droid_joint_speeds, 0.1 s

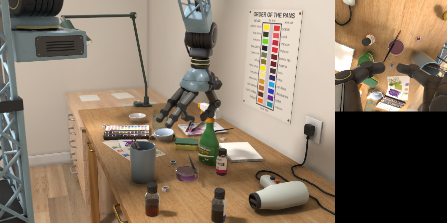R joints 76 60 50 125 99 -42 38, 482 -274 208, 0 2 -100, -100 7 1, 23, tips 0 -25 158, 30 125 156, 0 21 160, -30 125 157. Torso joints 699. Base. Camera -241 -1180 566, 53 80 -27, 83 -55 1

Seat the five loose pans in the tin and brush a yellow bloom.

[0.13, 0.17, -0.36, 0.17, -0.72, 0.21, -0.14, 0.85, 0.000, 0.000, 0.000, 0.000, 0.000, 0.000, 0.000, 0.000, 0.000, 0.000, 0.000, 0.000, 0.000, 0.000, 0.000, 0.00]
